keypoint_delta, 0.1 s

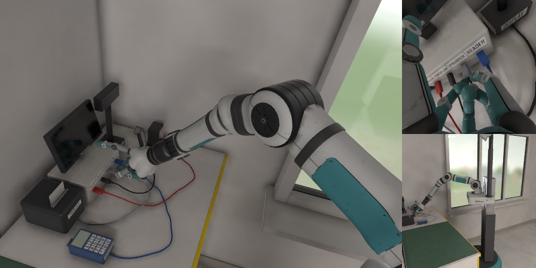R -170 713 693, -71 68 17, 66 73 -18, 85, tips 0 -114 131, 9 3 146, -9 -13 114, 13 -18 89, -11 4 147. Base. Camera 762, 8 60 79, 99 -13 0

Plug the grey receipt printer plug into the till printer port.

R489499502497495502502502501t500501500i492495498m498497494r499501504l506493499 B500500500
